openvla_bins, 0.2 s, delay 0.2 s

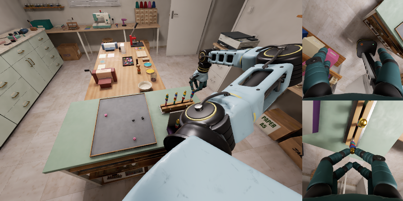R 299 -81 719, 3 68 73, -55 -60 58, 7, tips 18 -12 131, 19 11 131, -19 6 128, -19 -6 128. L -471 278 92, 0 70 72, 58 -58 57, 112, tips 19 66 131, 19 -66 131, -19 -66 131, -19 66 131. Base. Head -54 46. Camera 618, 0 -70 -72

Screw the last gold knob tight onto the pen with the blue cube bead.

127 127 128 128 115 114 28 128 124 129 128 134 130 128 132 129 128 124 129 128 128 128 128 128 128 255 128 128 128 128 128 128 128 128 128 128 128 128 128 128 128 128 128
